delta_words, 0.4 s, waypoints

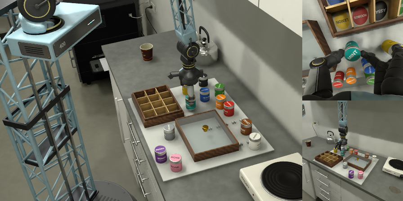R 82 1118 1607, 0 100 4, -1 -4 100, 44, tips 0 -35 176, 30 115 165, 0 32 178, -30 116 164. Base. Camera 1204, -6 57 82, 100 10 0

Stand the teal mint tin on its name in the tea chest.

R left 28 up 61 away 11 cw 3 close 15t500515496i500487508m500477493r500488508
